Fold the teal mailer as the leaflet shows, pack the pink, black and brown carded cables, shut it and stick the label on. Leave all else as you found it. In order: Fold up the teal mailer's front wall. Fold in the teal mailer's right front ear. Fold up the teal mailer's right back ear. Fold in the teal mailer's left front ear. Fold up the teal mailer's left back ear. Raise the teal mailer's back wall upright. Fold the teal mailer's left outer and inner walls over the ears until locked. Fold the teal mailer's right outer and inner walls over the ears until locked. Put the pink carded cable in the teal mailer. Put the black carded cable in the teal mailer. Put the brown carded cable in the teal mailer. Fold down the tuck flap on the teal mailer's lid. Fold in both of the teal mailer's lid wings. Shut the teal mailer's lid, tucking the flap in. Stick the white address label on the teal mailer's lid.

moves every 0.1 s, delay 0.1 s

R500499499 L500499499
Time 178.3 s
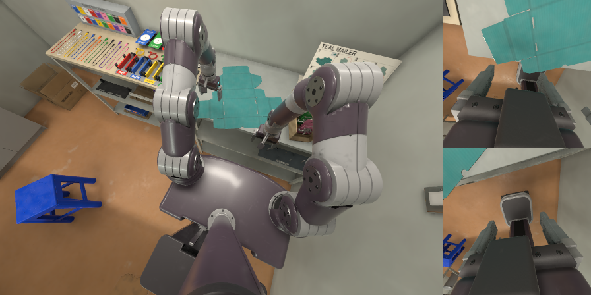C569 R556671322500600499592500460094e556548297 L489660388500600499592499460094e481551341

B502499504
B508496516
R501500499 L501499499 B516492532
B524488546
B530485557
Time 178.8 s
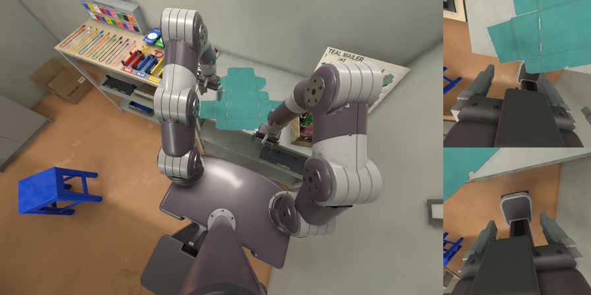C569 R557670323500600499592499460094e557548298 L490660389500600499592499460094e483551343

B535484565
B537484570
B537483571
B534484566
B530486559
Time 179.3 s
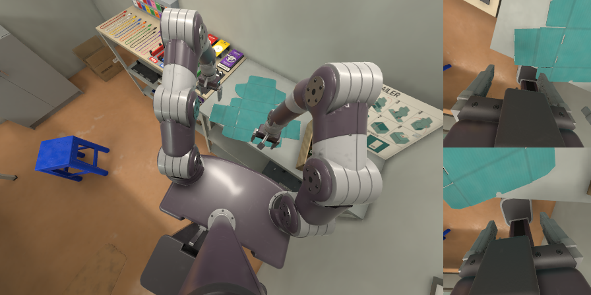C569 R556671322500600499592500460094e556548296 L489660388500600499592499460094e481551341

B525489548
B518491534
B510495519
hold
hold
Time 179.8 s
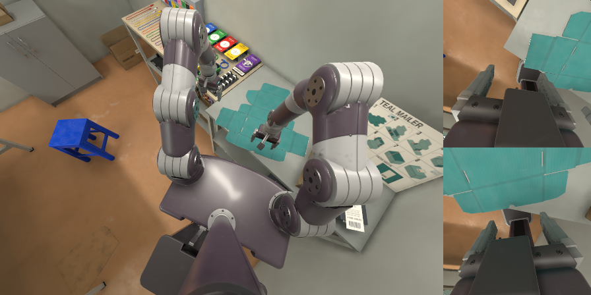C569 R555671321500600499592500460094e555548296 L488660387500600499592499460094e480551340

hold
hold
hold
R506498507 L505500494501504499460
R511495515501500500500 L508500486501508498460
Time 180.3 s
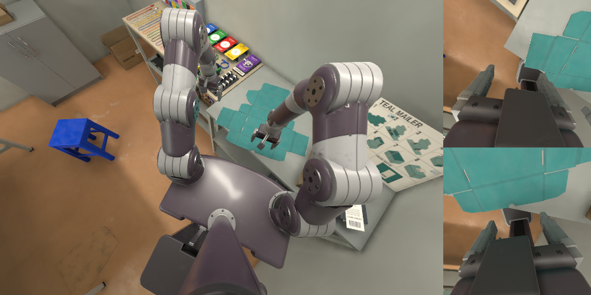C569 R557670323500600499592500460094e557548297 L490660387501600500591499458092e482551341

R517492523502500499500 L512500479502513497460
R523491531503500499500 L516501474503517496460
R525491534503500499500 L518501472503518496460
R525490535503500499500 L518501472503518496477
R525490535503500499500 L518502471502519495500
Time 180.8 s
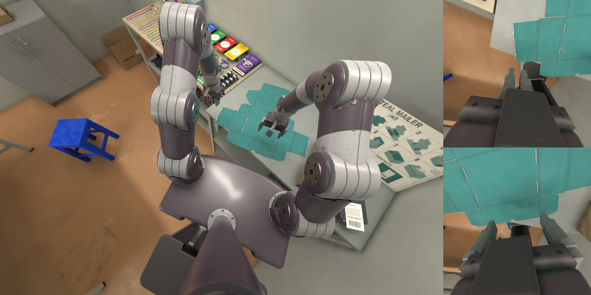C569 R568666340501600503592500460094e563550300 L498661374508600504574497433000e484545335

R524490535503500498500 L518502472502519495500
R524490535503500498500 L518501472503518495500
R524491533 L517501472503518495500
R520493527502500499500 L518501472503519495500
R513494519503500499500 L518502472502519496500
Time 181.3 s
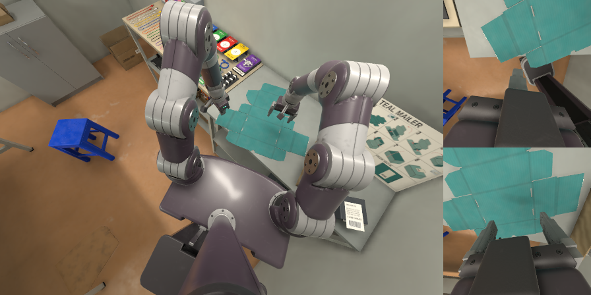C569 R581662358503600506592500460094e569555305 L507663360518598505547496412000e487543328

R507496510 L518501472502518495500
L518501471503518495500
L517501471503519495500
L518501472502519495500
L518500473502518495500
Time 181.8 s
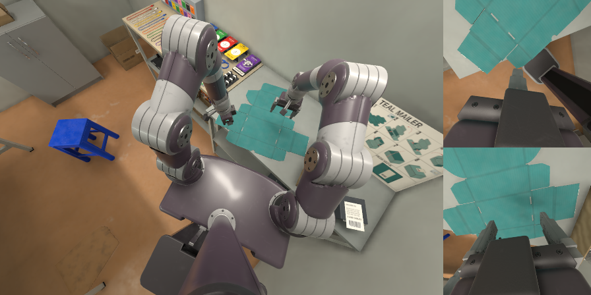C569 R583661361503600508592500460094e570556306 L516664345526596502513498401000e489545318

L518500472503519495500
L518500472503519495500
L518499471502519495500
L518498471502518495500e503503487
L518499473503518495500e505502490
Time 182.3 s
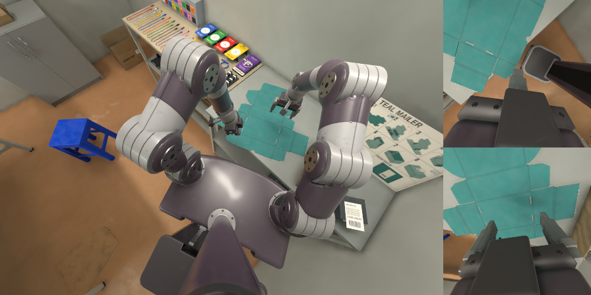C569 R583661361503600508592500460094e570556306 L526664330534594497479504402000e489547308

L515499478502515496500
L511499484501511497500
L506499491
L501499496
hold
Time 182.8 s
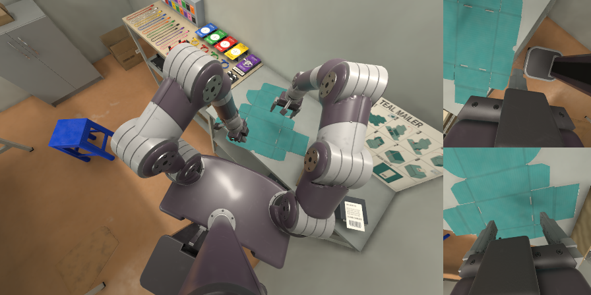C569 R583661361503600508592500460094e570556306 L530664323537593493463508407000e490547305

hold
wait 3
R499498498 L499498498
hold
L500499499
hold
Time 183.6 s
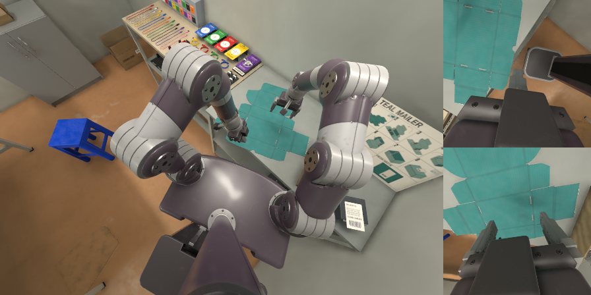C569 R582661361503600508592500460094e570555306 L530663323537593493464507407000e490547304

hold
R500501499 L500501499
R500506499e500507502 L499506499e502506503
R500513499e500514502 L499514499e502513503
R500520499e500520502 L500520499e501521502
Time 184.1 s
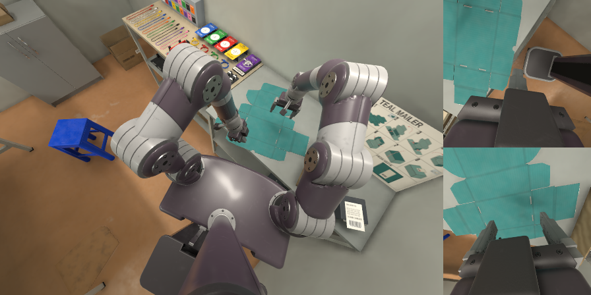C569 R582662361503600508592500460094e570557307 L530665323537593493463507407000e491549305

R500524499e500523502 L500523499e501524501
R499523499e500523502 L500523499e500524501
R499519499e500521501 L500521499e500522501
R500518499e500520500 L499518499e500520500
R500518499e500521500 L499518498e500519500
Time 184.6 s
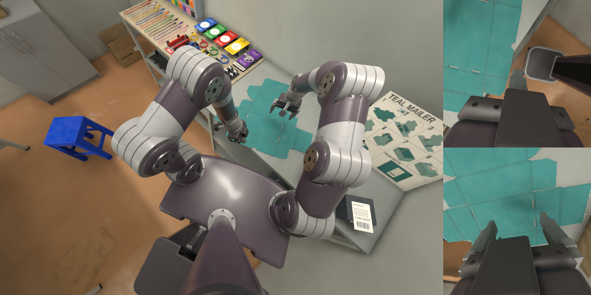C569 R582663361503600508592500460094e570558307 L530666323537593493464507407000e491550305

R500519499e500521500 L500519499e500520501
R500519500e500521501 L500520499e500521501
R500518500e500520501 L500519499e500520500
R499518499e500520500 L500518499e500519500
R499516499e499519499 L500516499e499517500
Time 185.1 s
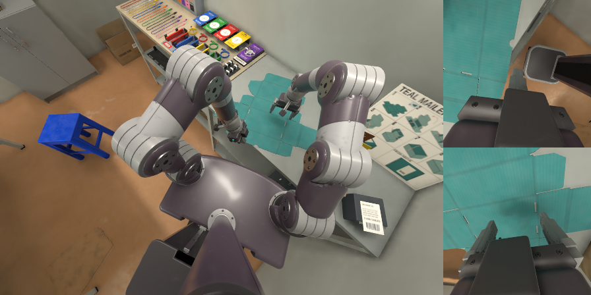C569 R582663361503600508592500460094e570558307 L530666323537593493464507407000e491550305

R500510499e499515498 L499511499e499513499
R500504499
hold
hold
hold
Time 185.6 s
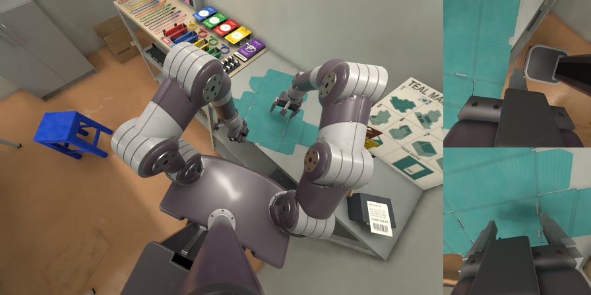C569 R582661361503600508592500460094e570556306 L530664323537593493463508407000e491547305

hold
R500505499 L500506502
R500512499 L500513504500501499500
R500519500 L500521503
R500523500 L500526502
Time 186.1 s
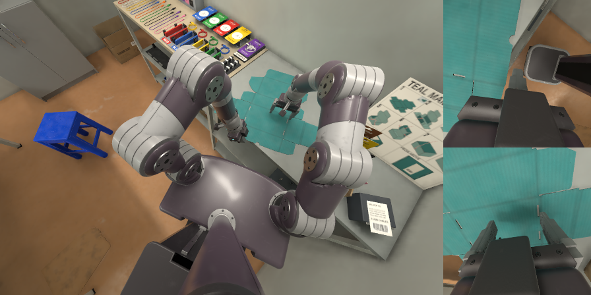C569 R583665361503600508592500460094e571559308 L530668324538592492463507407000e492552308

R500521500 L500524501
R500514500 L501517501
R500507499 L502506504
R500505499500500500500 L503496507
L503486509
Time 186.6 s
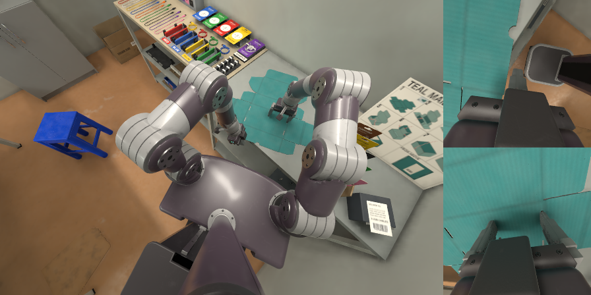C569 R583672362504600508592500460094e571563311 L531677327538592492463508408000e494559311

L503479508
L505472510
L509468516
L514468525
L519471532
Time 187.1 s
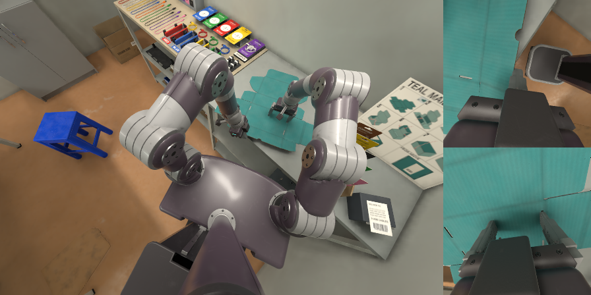C569 R583672362504600508592500460094e572563311 L534664333537592492462507408000e494547313

L523480535
L526489536
L525497535
L523502533
L520509530
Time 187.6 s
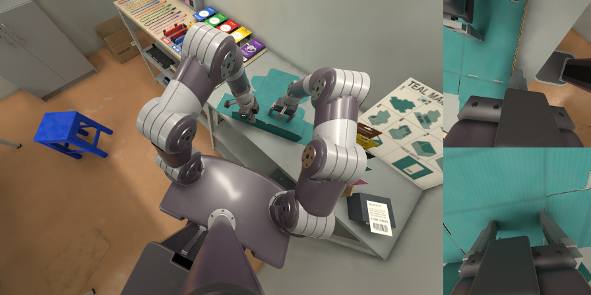C569 R583672362504600508592500460094e571563311 L545657350537592492462507408000e500549322

L517513526
L511515518
L507514511
L505514507
L504515506
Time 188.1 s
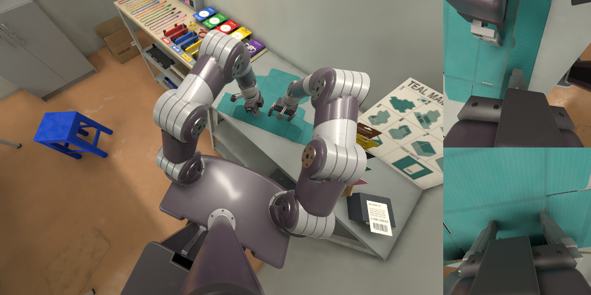C569 R583672363504600509592500460094e572564312 L551663360538592492462507408000e504556329

L504515505
L503512503
Re500502499 L500502496e501495498
L496489488
L492475478
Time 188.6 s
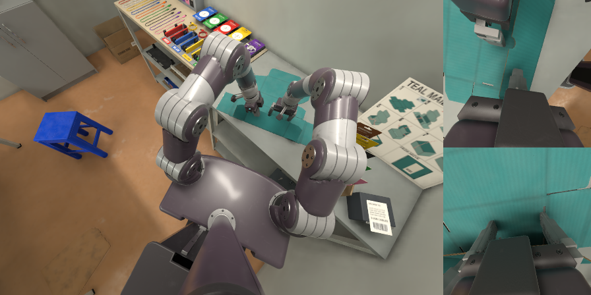C569 R583672362504600508592500460094e571564311 L550663360538592493463508408000e503554328

L490465472
L489463471
L490468474
L493481483
hold
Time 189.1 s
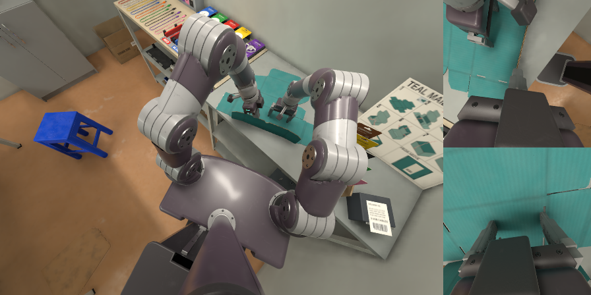C569 R583672362504600508592500460094e571564311 L545646347538592494463509407000e496540314

L500499498
hold
hold
R500505499
R501504498 L499501500500500500540
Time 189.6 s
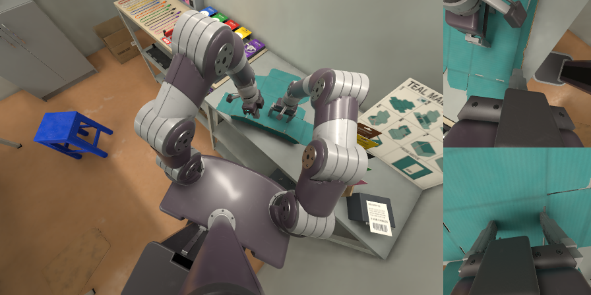C569 R583672362504600507592500460094e571564311 L545646346538592492463508408000e496540314

R503496493500500501500 L498507503500501501540
R507486486500500502500 L497514506499501502540
R512471479500501504500 L497524508498502502531
R515461472500501505500 L498532507498503502500
R516459467499501505500 L501536503498503503500
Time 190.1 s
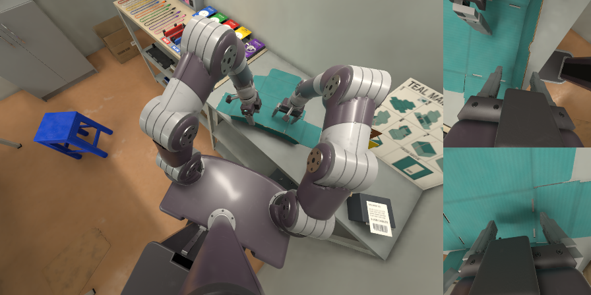C569 R587662353498600508591505459094e574553302 L543656349535593488459504409061e499547321

R517462464498501506500 L505535499499503503500
R518470459498501506500 L506529498499502502500
R519478455498501505500 L505521497499501501500
R518485452498500505500 L502511498
R517491450498500506500
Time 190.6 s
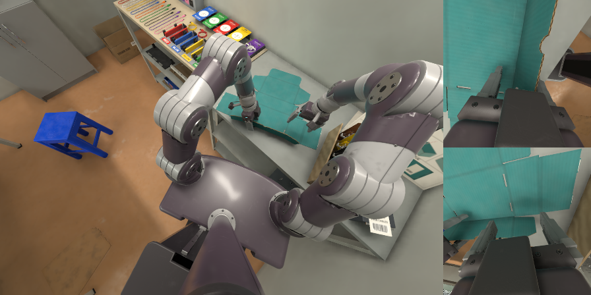C569 R597648331488599506590513458094e580540285 L546670349531594485456500410061e505557327

R513502449498501506500
R509511452498501505500
R504515462498501504500
R500515474
R499509486499500501500
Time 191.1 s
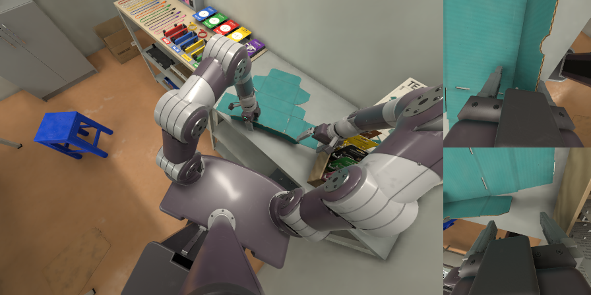C569 R601653310480598505587520456094e586539277 L546670349531594485456500410061e505557327

hold
hold
hold
R499500499 L500499499500501500460
L500499500500501500460
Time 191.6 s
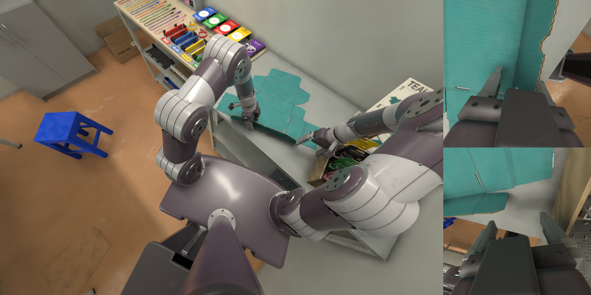C569 R601654309479598504587521456094e586539277 L546670349531594485456500410060e505557327

L500499500500500500460
L499500500500500500471
hold
R498499500
R495499502500499500500 L495500500500499500500
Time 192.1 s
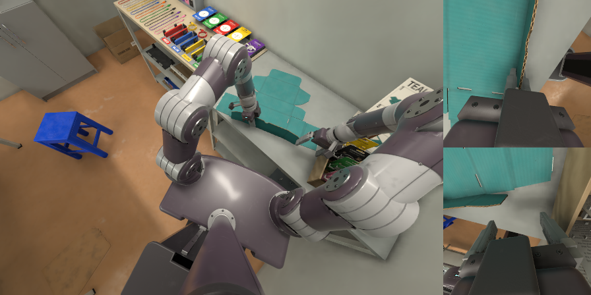C569 R600654309479598504587521456094e586539277 L546669349531594485456500410007e505557327

R492500504 L489500501500498500500
R487506506500498500500 L483500501500498500500
R483512507500497500500 L480500501500497500500
R485517506500497500500 L482500502
R491520506 L486500501500498500500
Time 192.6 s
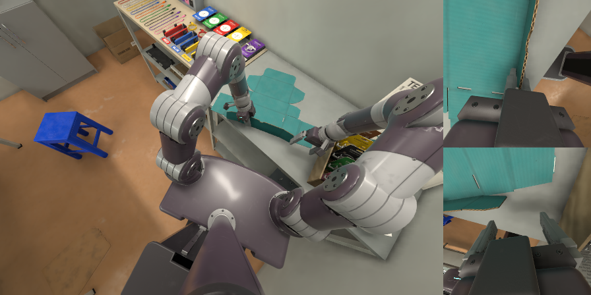C569 R594659312479598503589520459094e585542282 L538669350532594486459501409007e500556328

R500517508 L493500500
R508511511501500500500
R514505520
R515501529
R510499537
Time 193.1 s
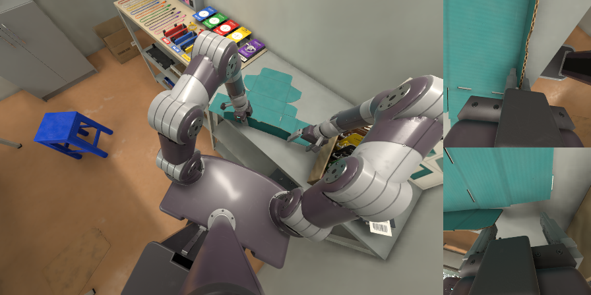C569 R599665321479598503589521460094e589549289 L536669351532594487461501408007e499555328

R502499542 L499500499
R488499540
R476499533
R472499523
R474499512
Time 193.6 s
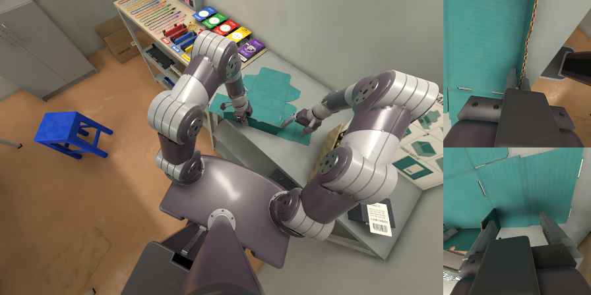C569 R592665340479598502590520460094e584554298 L536669350532594487461500408007e499555327

R474499503
R474499497
R477499493
R482499491
R488499492
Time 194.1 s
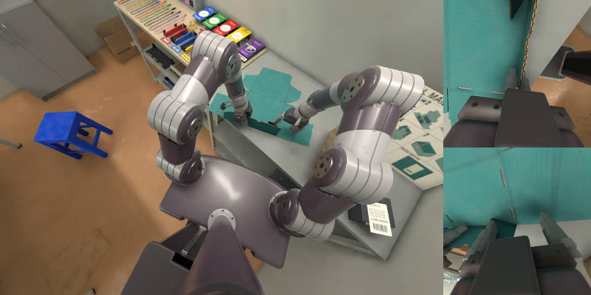C569 R580665339480598504589520460094e577552298 L536669350532594487460500408007e499555327

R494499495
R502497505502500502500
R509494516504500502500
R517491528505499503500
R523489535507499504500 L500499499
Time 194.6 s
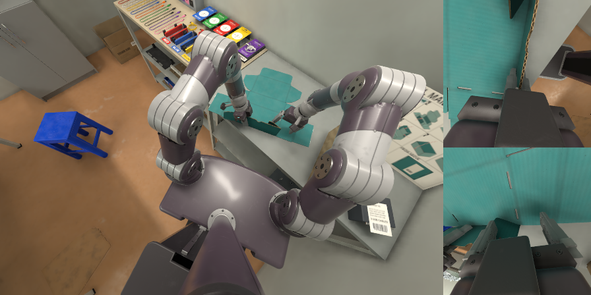C569 R583662345477597508589525461094e580553299 L536669350532594487460501408007e499555328

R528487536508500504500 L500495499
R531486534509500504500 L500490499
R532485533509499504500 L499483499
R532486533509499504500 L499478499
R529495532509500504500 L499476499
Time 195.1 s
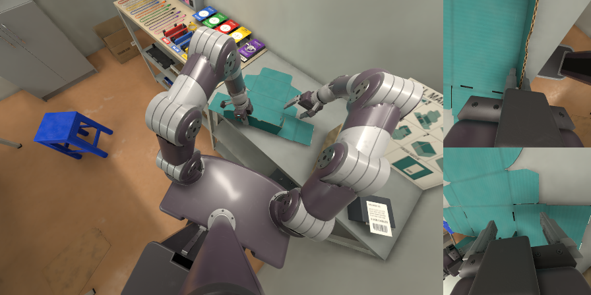C569 R599656364468592521587537467094e590561302 L536663350532594487460501408009e497551325

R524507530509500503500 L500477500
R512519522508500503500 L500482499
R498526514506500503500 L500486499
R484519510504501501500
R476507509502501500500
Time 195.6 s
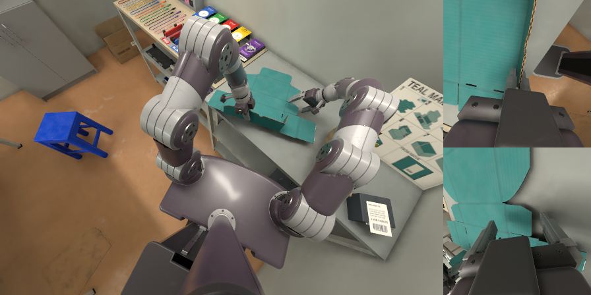C569 R602665375463588531585545472094e594574307 L536655350532594487460500408007e495545321

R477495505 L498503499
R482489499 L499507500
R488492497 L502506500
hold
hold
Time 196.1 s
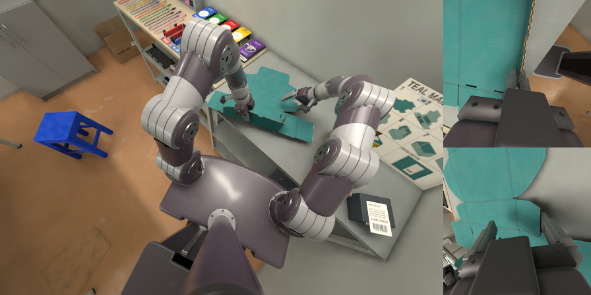C569 R596662376464588532585545472094e590570307 L536657350531594487462500408007e496547322

hold
hold
R493489494 L500511498
R486480491 L500522498
R482478493 L499524499
R480480497 L498521500
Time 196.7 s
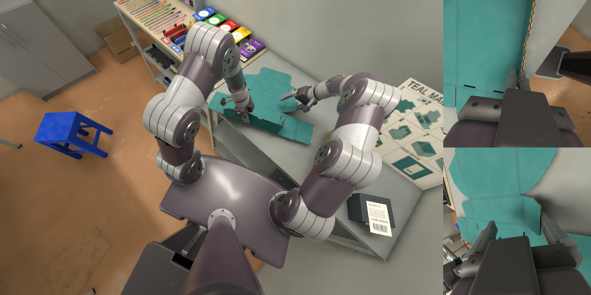C569 R592657374464587533585545472094e587564305 L536663350532594486460500408007e498552325

R478484502 L499516500
R476490507 L499510499
R475498512 L499508499
R476506516
R479515519
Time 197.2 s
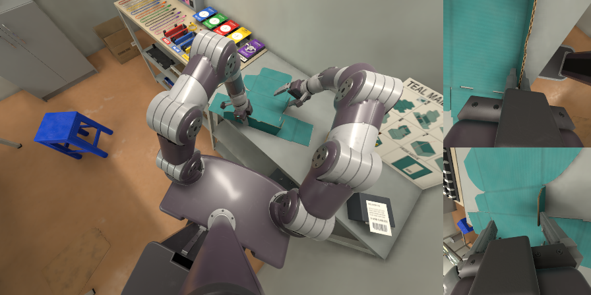C569 R580652379464588532585545472094e581562308 L537668351533594487460501408007e499555328

R481521518
R487522515
R492519512
R496513507
R498506502501499500500
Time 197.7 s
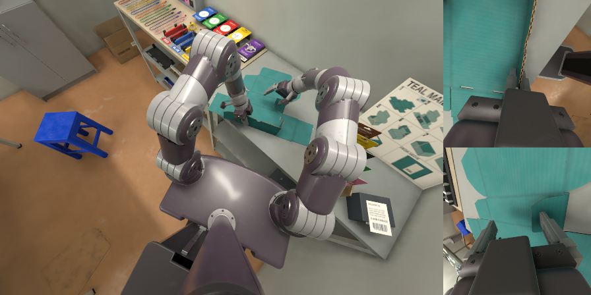C569 R573663386464588532585545472094e578572314 L537668351532594487460501408007e499554328

R499499496502496499500
R499493492503493498500
R499488487503488497500
R499484483504484495500
R498483481504482495500
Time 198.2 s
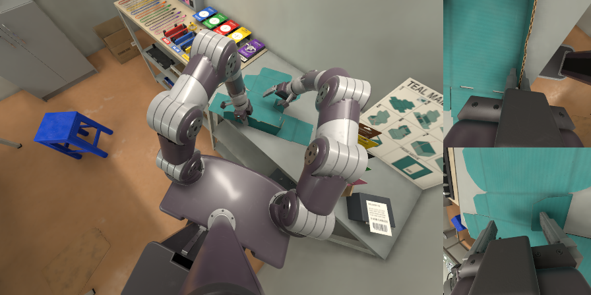C569 R573660382463588531589543486094e578567311 L537668351532594487460501408007e499554328

R498483481504482495500
R499484480504482495500
R500485480504482495500
R501486479504482495500
R501486479504482495500
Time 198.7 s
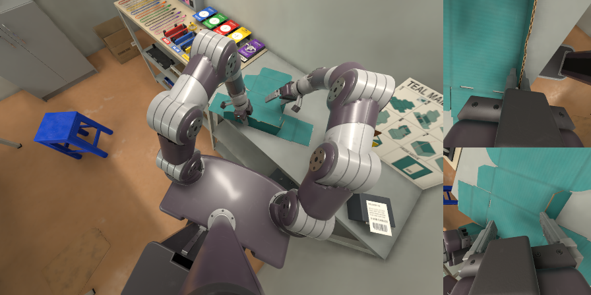C569 R572651372462589526592533520094e577557304 L537668351532594487460501408007e499554328

R501487478504482495500
R502488478504482494500
R502488477504482494500
R502490476503482495500
R501492476503482495500
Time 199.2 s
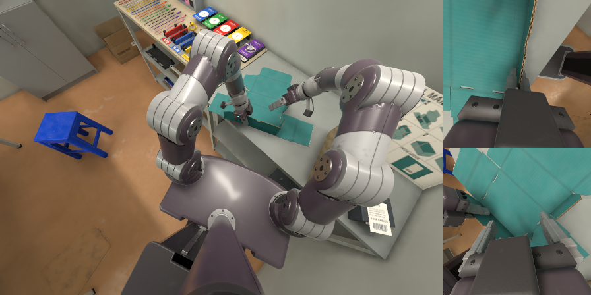C569 R573645360463591521583521552094e576548296 L537668351532594487460501408007e499554328

R500496476504482495500
R499499476504482495500
R497502476504482495500
R495506477504482494500
R494509477504482494500
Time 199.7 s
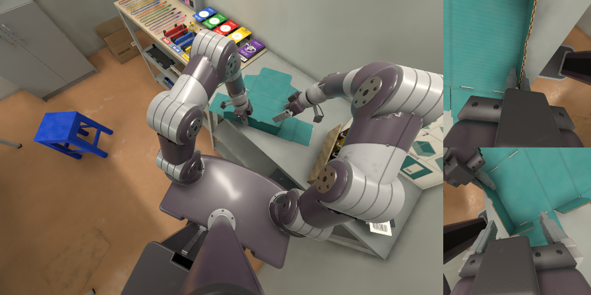C569 R572644347465592517562509578094e574543288 L537668351532594487460501408007e499554328

R494510477504482495500
R494512480504484495500
R492522490502490497500
R489532500
R487538505
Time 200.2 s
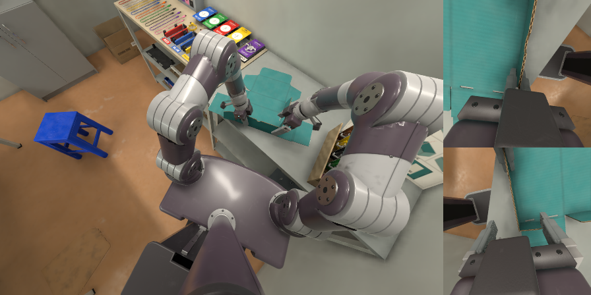C569 R568653337469594514540500592094e572546289 L537668352532594487460501408007e499554328

R488537506
R490531505
R492522504
R496511502
hold
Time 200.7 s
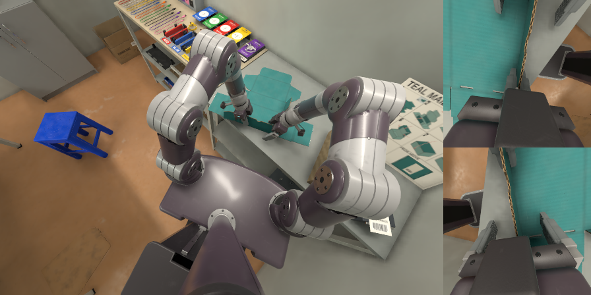C569 R563669339469594513540500592094e572556296 L536668351532594487460501408007e499554328

hold
hold
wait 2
R500500502
hold
hold
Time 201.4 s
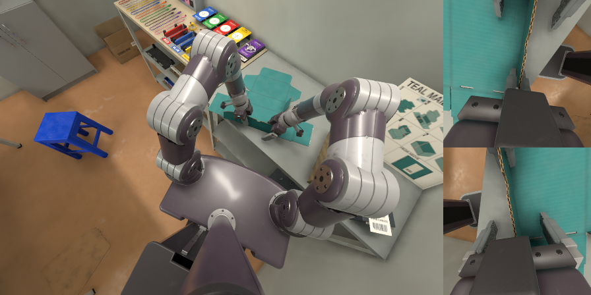C569 R563669340469594514540500592094e572556296 L536668351532594487460501408007e499554328

hold
R498500500500500500460 L500507499499500500540
R497500500500500500460 L500507499499500500540
R498500500500501500460 L501505499500500499540
R499499499500501500460 L499499499500500500540
R499498498500500500460 L491496502499497501536
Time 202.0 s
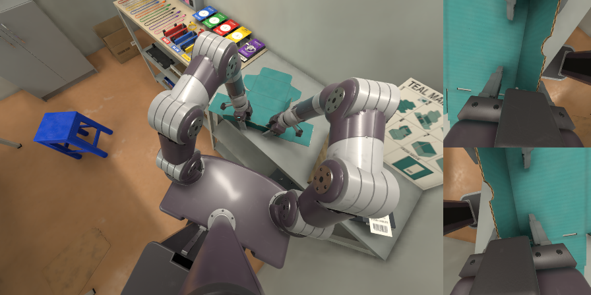C569 R562669339469594514541500591020e571555295 L536670350531594486460500408087e499556327

R500499498500500500480 L483496507499493503500
L473495513498488506500
L466493517496485507500
L462493517496484508500
L461493518496484509500
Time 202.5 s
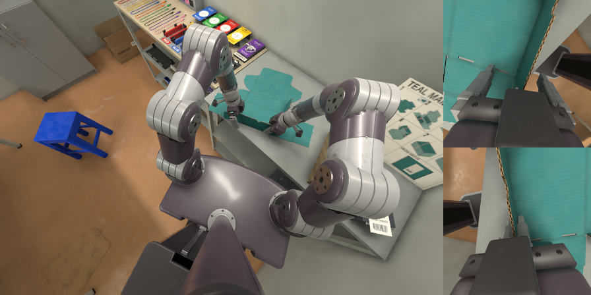C569 R562669339469594514541500591007e571555295 L522667358525596488482492402094e492552331

L461493518496484509500
L464494520497484508500
L478496526497483506500
L493498533497481505500
L507499534497481504500
